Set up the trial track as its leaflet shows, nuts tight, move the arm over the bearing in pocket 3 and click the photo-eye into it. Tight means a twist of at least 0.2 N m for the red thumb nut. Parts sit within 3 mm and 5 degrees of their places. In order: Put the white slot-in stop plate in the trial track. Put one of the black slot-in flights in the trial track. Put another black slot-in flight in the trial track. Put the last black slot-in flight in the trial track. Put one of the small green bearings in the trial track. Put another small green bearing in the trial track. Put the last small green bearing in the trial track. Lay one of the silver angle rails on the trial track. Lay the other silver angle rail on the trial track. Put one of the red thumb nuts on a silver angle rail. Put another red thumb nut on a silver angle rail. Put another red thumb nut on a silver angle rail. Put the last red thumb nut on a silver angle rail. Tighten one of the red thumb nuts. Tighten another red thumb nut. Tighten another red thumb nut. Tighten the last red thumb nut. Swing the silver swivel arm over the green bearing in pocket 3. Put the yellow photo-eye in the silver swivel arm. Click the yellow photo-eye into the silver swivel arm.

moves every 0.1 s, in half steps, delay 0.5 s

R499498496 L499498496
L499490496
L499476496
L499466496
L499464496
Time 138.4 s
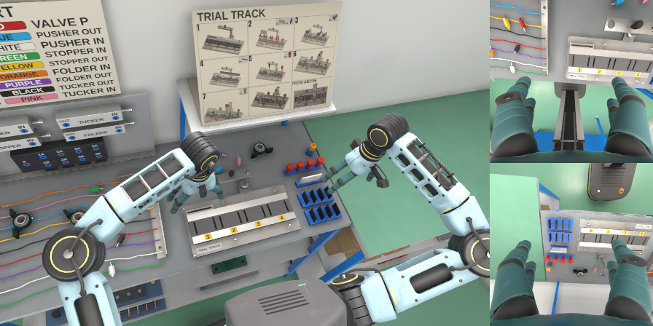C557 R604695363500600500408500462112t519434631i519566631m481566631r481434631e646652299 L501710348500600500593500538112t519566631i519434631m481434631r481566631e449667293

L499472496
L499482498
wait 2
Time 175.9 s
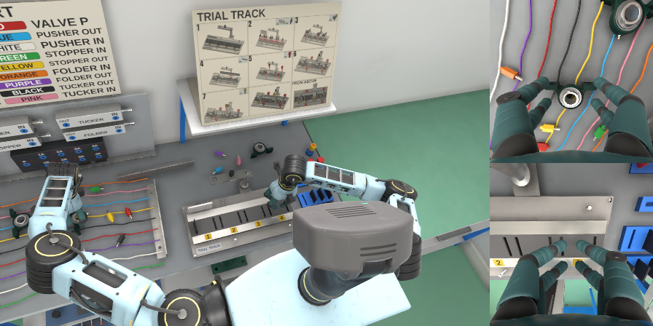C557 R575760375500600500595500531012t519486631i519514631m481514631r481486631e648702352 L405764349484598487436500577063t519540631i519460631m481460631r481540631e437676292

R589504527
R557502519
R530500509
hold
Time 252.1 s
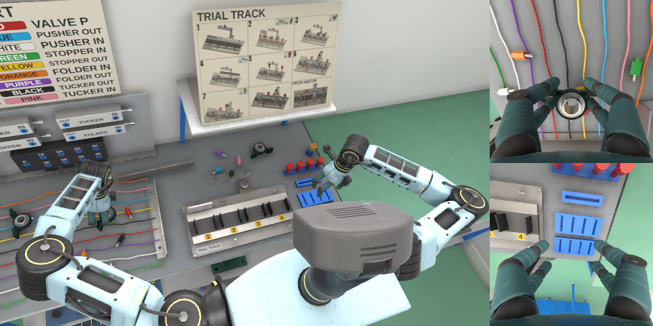C557 R608741382500600500590500543063t518460631i519540631m481540631r481460631e671680338 L436760353492599491503509600033t519525631i519476631m481469632r481531632e435673288

L641482512506594481500m500534487r500466486
L641482512507592483500m500535487r500465486e525498549
L641482512508592485500m500536486r500464485e528496554
L642482514509592484500m500536485r500463485e534498558
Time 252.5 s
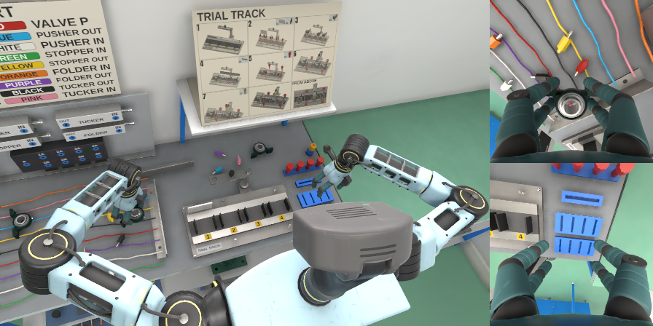C557 R608741382500600500590500543063t518460631i519540631m481540631r481460631e671680338 L456758355497600494546507588033t519525631i519476631m481469632r481531632e437672292

L641484512512594485500m500537484r500462484e536500558
L641482512512594485500m500538484
L639482513515592487500m500539483r500461483
L639480513516592486500r500460483
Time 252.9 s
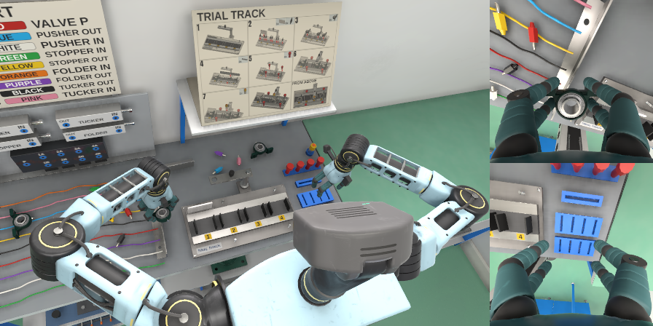C557 R608741382500600500590500543063t518460631i519540631m481540631r481460631e671679338 L478756358503600497584499554033t519525631i519476631m481469632r481530632e440672299

L639482513517592488500m500540483
L639482513520592489500m500541482r500459482
L639482511520592491500
L639482511522590491500m500542482r500458482
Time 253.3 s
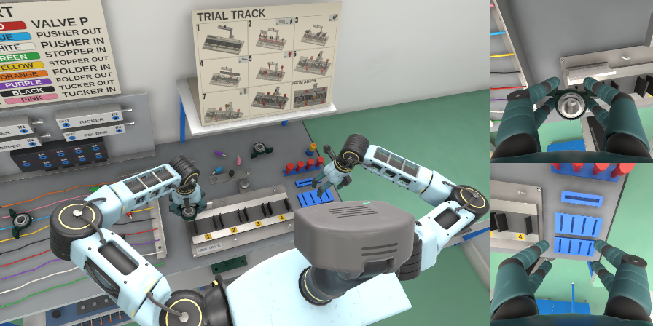C557 R609741382500600500590500543063t518460631i519540631m481540631r481460631e671679338 L503753361510599500599490498033t519525631i519476631m481470632r481530632e446672308

L639482511522590491500m500542481r500457481e577504554
R499498498 L639484513525590492500m500543481
L632500511525586492500
L620520511525578494500
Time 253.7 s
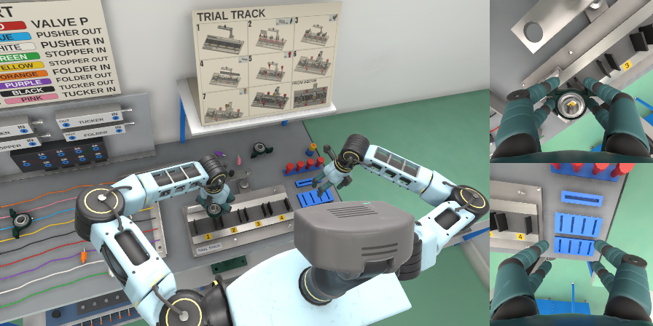C557 R609741382500600500590500543063t518460631i519540631m481540631r481460631e671679338 L526751364516599504585488449033t519525631i519476631m481470632r481530632e456673318

L587544507520558496500
L554556503513536496500
L525548500
hold
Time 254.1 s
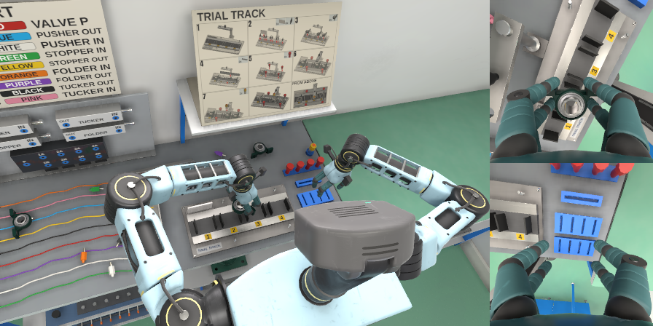C557 R609741382500600500590500543063t518460631i519540631m481540631r481460631e671679338 L545749366522597506555493417033t519525631i519476631m481470632r481530632e469674327

hold
hold
hold
hold
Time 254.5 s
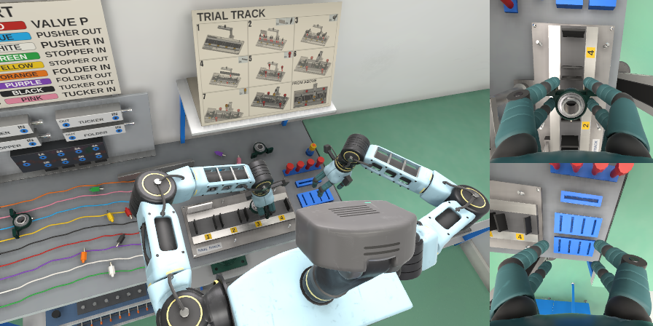C557 R609741382500600500590500543063t518460631i519540631m481540631r481460631e671679338 L557757367526596508531499405033t519525631i519476631m481470632r481530632e477680330

L499498496501500502500t500503500i500497500m500541482r500459482
L498498494499500504500
L498500494i500497500
L498504494
L499512496
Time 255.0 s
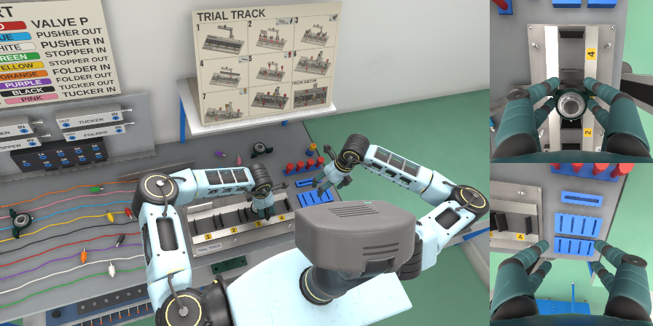C557 R609741382500600500590500543063t518460631i519540631m481540631r481460631e671679338 L557758367526596508531500405033t519525631i519476631m481470632r481530632e478681330

L499518496
L499524498
L499526498
L499526498
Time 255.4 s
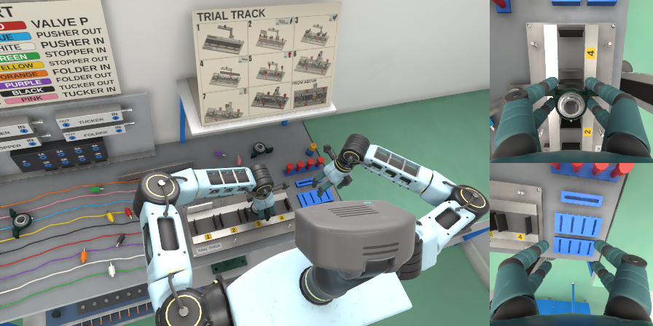C557 R609741382500600500590500543063t518460631i519540631m481540631r481460631e671679338 L557759367524597508531500405038t519528631i519473631m481470632r481530632e479681330

L499524496
L499518496
hold
hold
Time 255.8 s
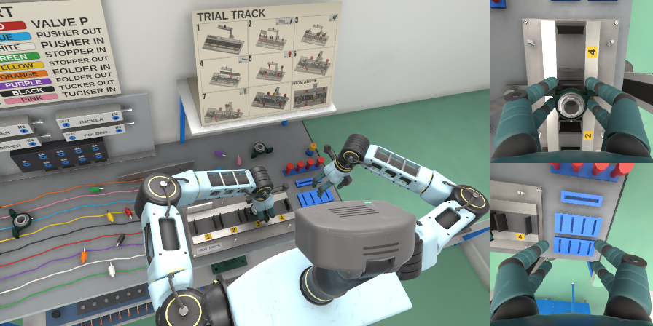C557 R609741382500600500590500543063t518460631i519540631m481540631r481460631e671679338 L557763367524597508531500405039t519528631i519472631m481470632r481530632e480683330

hold
hold
hold
L497498497
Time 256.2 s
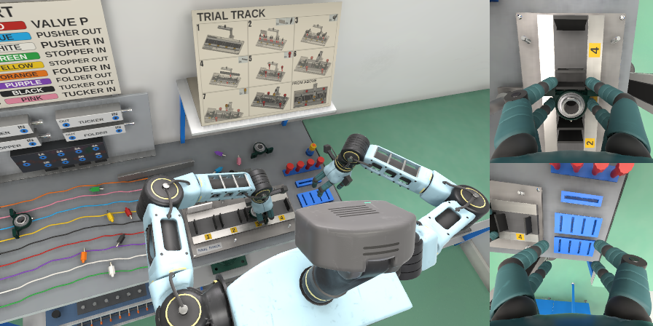C557 R609741382500600500590500543063t518460631i519540631m481540631r481460631e671679338 L557766367524597508531500405039t519528631i519472631m481470632r481530632e480685330

L494498496
hold
hold
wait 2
Lt500512500i500486500m500530488r500470488
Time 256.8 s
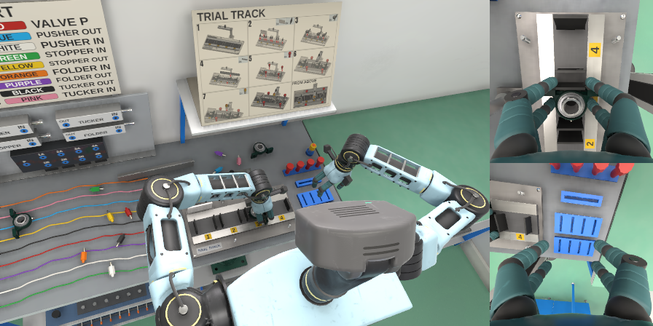C557 R609741382500600500590500543063t518460631i519540631m481540631r481460631e671679338 L557766367524597508531500405039t519528631i519472631m481470632r481530632e480684330

Lt500520500i500475499m500521494r500479494
Lt500518500i500479500m500518495r500482495
Li500490500m500515496r500485496
Lm500512497r500488497
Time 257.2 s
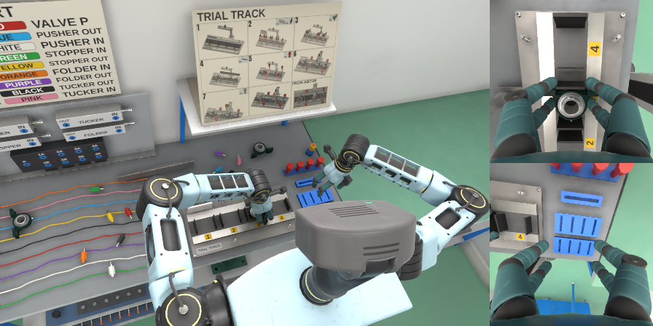C557 R609741382500600500590500543063t518460631i519540631m481540631r481460631e671679338 L557766367524597508531500405040t519528631i519472631m481470632r481530632e480684330

Li500501500m500509498r500491498
Lm500506498r500494498
Lm500503499r500497499
Lm500500499r500500499
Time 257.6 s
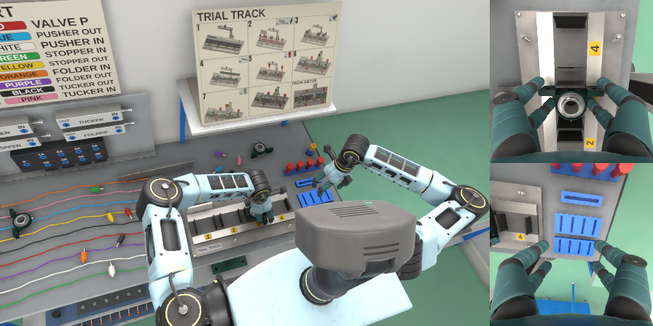C557 R609741382500600500590500543063t518460631i519540631m481540631r481460631e671679338 L557766367524597508531500405080t519547631i519451631m481469632r481531632e480684330

Lm500497500r500503500
Lm500494500r500506500
Lm500492500r500508500
Lm500489500r500512500
Lm500490500r500510500
Lm500492500r500507500
Lr500504500
hold
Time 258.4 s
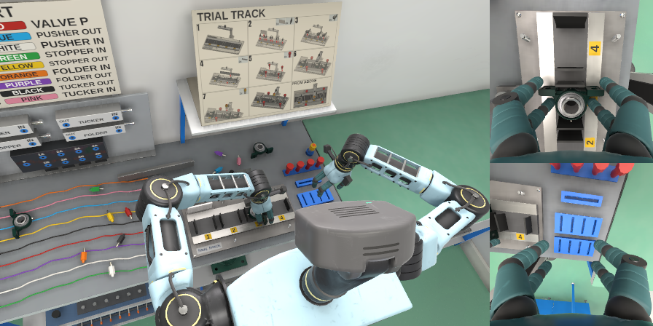C557 R609741382500600500590500543063t518460631i519540631m481540631r481460631e671679338 L557766367524597508531500405080t519548631i519452631m481463631r481537631e480684330

hold
Lt500489500i500512500m500512500r500488500
L498500501m500512500
Lt500489500i500512500m500511500r500488500
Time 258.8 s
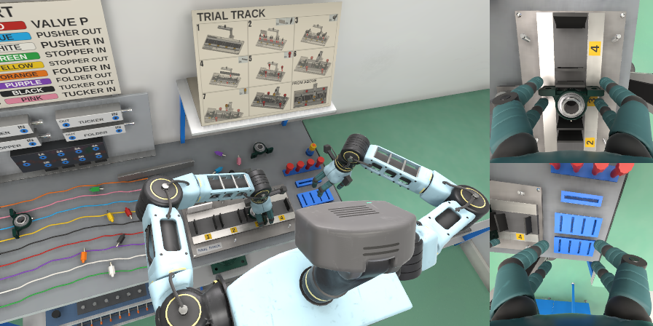C557 R609741382500600500590500543063t518460631i519540631m481540631r481460631e671679338 L557766367524597508531500405080t519548631i519452631m481452631r481547631e480684330

Lt500488500i500512500m500512500r500488500
Lt500496499i500505499m500505499r500495499
Lt500488497i500519496m500519496r500481496
Lt500480494i500532489m500533489r500466489
Lt500475491i500538483m500541482r500458482
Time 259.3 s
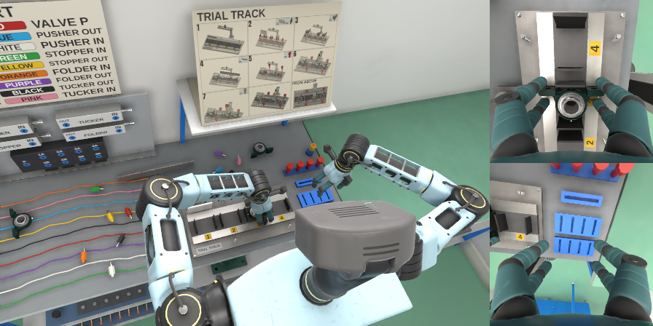C557 R609741382500600500590500543063t518460631i519540631m481540631r481460631e671679338 L557766367524597508531500405061t519539631i519461631m481461631r481538631e480684330

Lt500488496i500521492m500533488r500467488
Lt500504502i500496502m500523493r500477493
Lt500514505i500480509m500513497r500487497
Lt500516505i500476509m500508499r500492499
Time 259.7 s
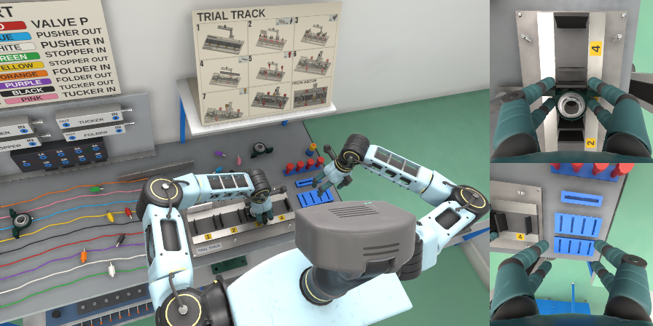C557 R609741382500600500590500543063t518460631i519540631m481540631r481460631e671679338 L557766367524597508531500405035t519527630i519475630m481469631r481531631e480685330

Lt500513503i500479506m500505499r500495499
Lt500509501i500485503m500503499r500497499
Lt500501501i500492502m500505500r500496500
Lt500498501i500495502r500495500
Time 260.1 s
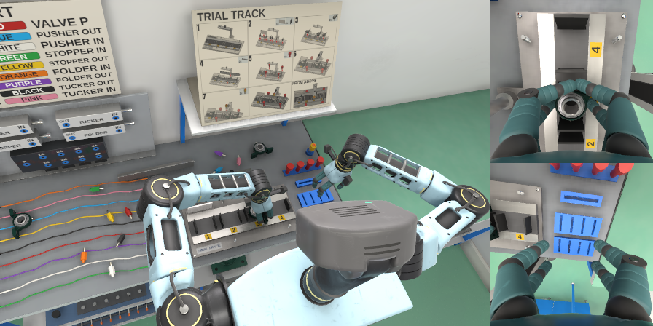C557 R609741382500600500590500543063t518460631i519540631m481540631r481460631e671679338 L557766367524597508531500405002t519514626i519496623m481469631r481531631e480685330

L501498497i500499501m500507500r500493500
L504498499m500507500
Li500501500m500508500r500492500
Lm500509499r500491499
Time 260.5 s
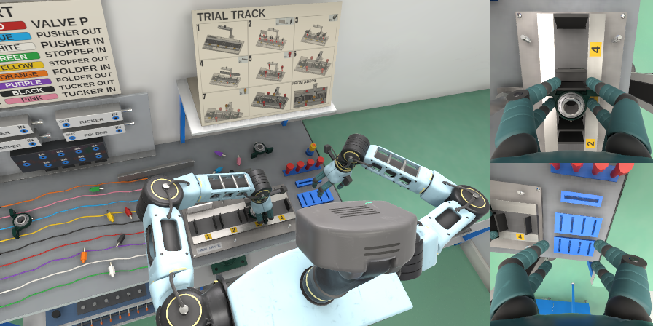C557 R609741382500600500590500543063t518460631i519540631m481540631r481460631e671679338 L557766367524597508531500405040t519530630i519474630m481468631r481532631e480685330

Lm500510499r500490499
hold
Lm500511498r500489498
Lm500512498r500488498
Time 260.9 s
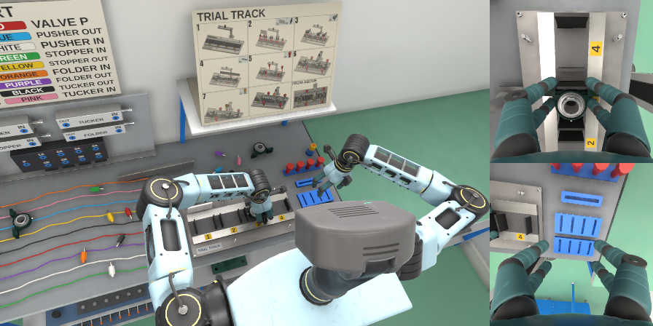C557 R609741382500600500590500543063t518460631i519540631m481540631r481460631e671679338 L557766367524597508531500405040t519528631i519472631m481468632r481532632e480684330

Lt500513500i500488500m500498499r500501499
Lt500521500i500480500m500488500r500512500
Lm500485499r500515499
Lm500486499r500514499
hold
Lm500496500
hold
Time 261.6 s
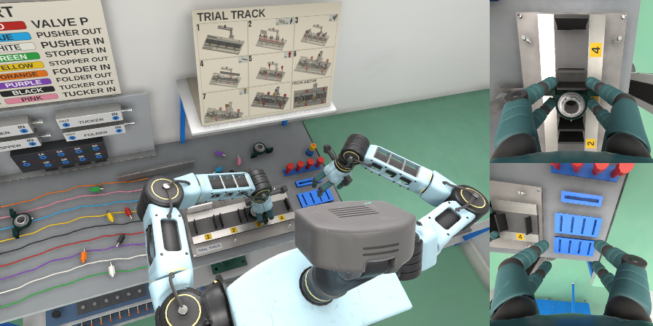C557 R609741382500600500590500543063t518460631i519540631m481540631r481460631e671679338 L557766367524597508531500405051t519534632i519467632m481467632r481533632e481685330

hold
L499476498
L499452496
L499432496
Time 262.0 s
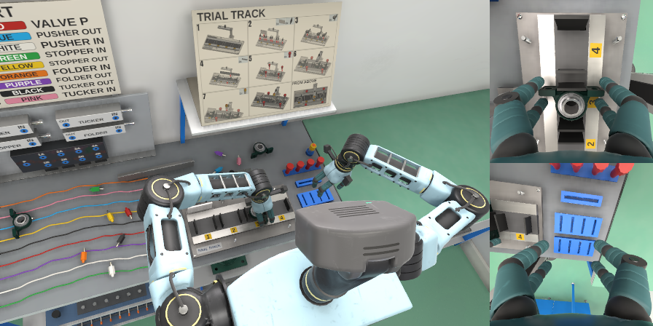C557 R609741382500600500590500543063t518460631i519540631m481540631r481460631e671679338 L557766367524597508531500405079t519548631i519452631m481453631r481548631e481685330

L499428496
L499446498
hold
L499488498
hold
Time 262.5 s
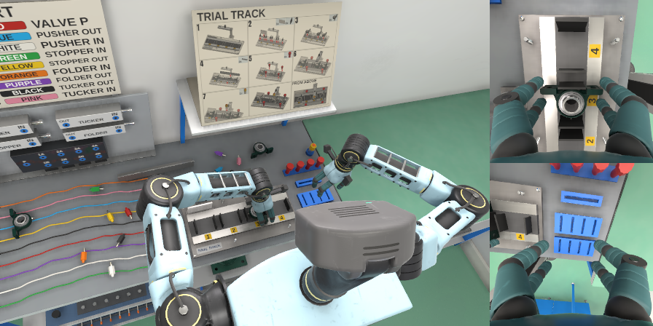C557 R609741382500600500590500543063t518460631i519540631m481540631r481460631e671679338 L557762367524597508531500405080t519548631i519452631m481452631r481548631e479682330

hold
B500501500
B500508500
B500521500
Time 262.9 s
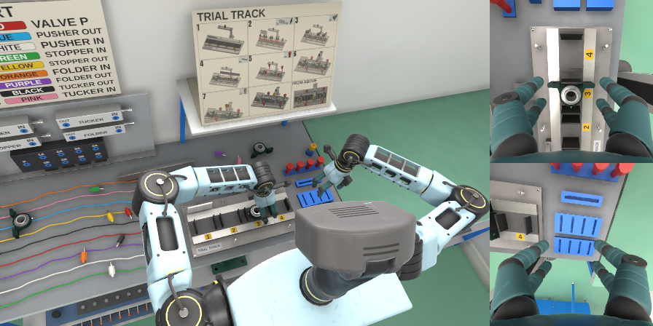C557 R609741382500600500590500543063t518460631i519540631m481540631r481460631e671679338 L557754367524597508531500405080t519548631i519452631m481452631r481548631e478678330

B500536500
B500549501
B501556501
B501558501
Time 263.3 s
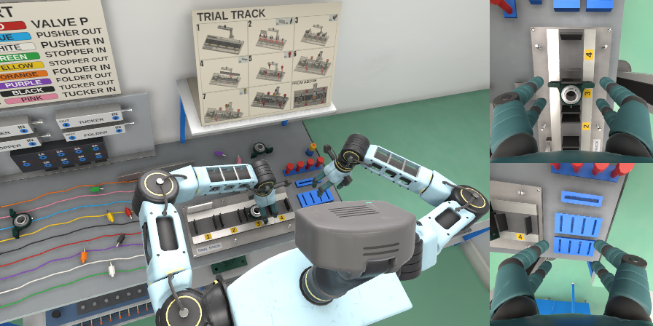C557 R608741382499600500590501543063t518460631i519540631m481540631r481460631e670679337 L557754367524597508531500405080t519548631i519452631m481452631r481548631e477678330

B501556500
B500549500
B500538500
B500523501
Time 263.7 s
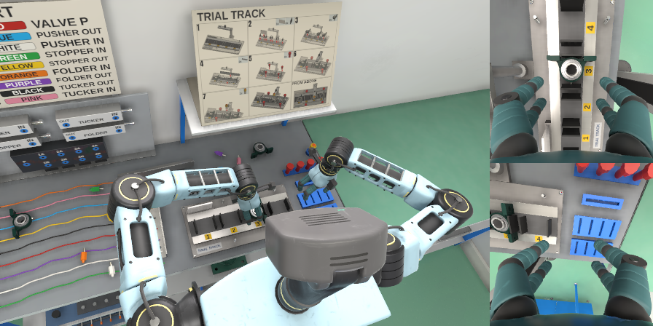C557 R589741376500600500590500543063t518460631i519540631m481540631r481460631e652680332 L538754361524597508531500405080t519548631i519452631m481452631r481548631e458678324

hold
hold
hold
hold
